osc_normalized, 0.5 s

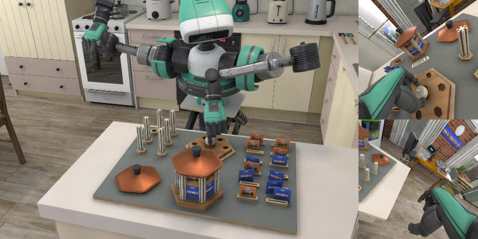R 399 -336 287, -1 0 -100, 100 0 -1, 40, tips 15 9 124, 15 85 125, 6 44 74, -10 40 66, -21 39 60. L 469 174 65, -1 1 -100, -91 -41 1, 17, tips 15 -24 124, 15 -68 126, 6 -45 64, -10 -41 58, -22 -41 52. Base. Camera 1479 558 718, -79 -40 -47, -43 90 -3

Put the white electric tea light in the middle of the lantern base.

[0.000, 0.000, 0.000, 0.000, 0.000, 0.000, 0.17, 0.000, 0.000, 0.000, 0.000, 0.000, 0.000, 0.000, 0.000, 0.000, 0.000, 0.000, 0.000, 0.000, 0.000, 0.000, 0.016, 0.003, -0.047, 0.000, 0.000, 0.000, 0.96, 0.000, 0.000, 0.000, 0.000, 0.000, 0.000, 0.000, 0.000, 0.000, 0.000, 0.000, 0.000, 0.000, 0.000, 0.000, 0.000, 0.000, 0.000]
